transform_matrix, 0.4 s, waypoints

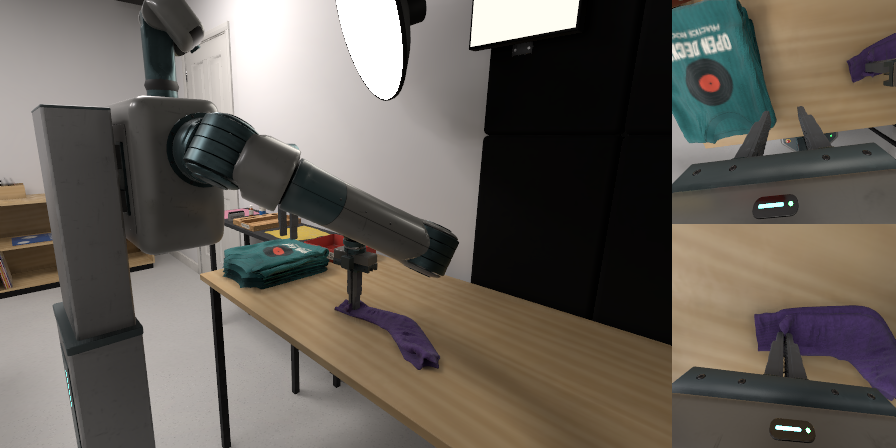R 514 -108 26, 0 0 -100, 14 -99 0, 4. L 465 161 198, 0 0 -100, 0 -100 0, 51. Base. Camera -214 -867 512, 64 74 -22, 76 -65 0
right matrix: 0.991 0.136 0.000 0.514 0.136 -0.991 0.001 -0.108 0.000 -0.001 -1.000 0.026; gripper: 0.004
left matrix: 1.000 0.000 -0.001 0.465 0.000 -1.000 -0.002 0.161 -0.001 0.002 -1.000 0.198; gripper: 0.051
base: 0.000 0.000 0.000

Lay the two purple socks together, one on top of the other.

right matrix: 0.991 0.136 0.004 0.513 0.136 -0.991 -0.006 -0.104 0.003 0.006 -1.000 0.023; gripper: 0.044
left matrix: 1.000 0.000 -0.001 0.465 0.000 -1.000 0.000 0.161 -0.001 0.000 -1.000 0.198
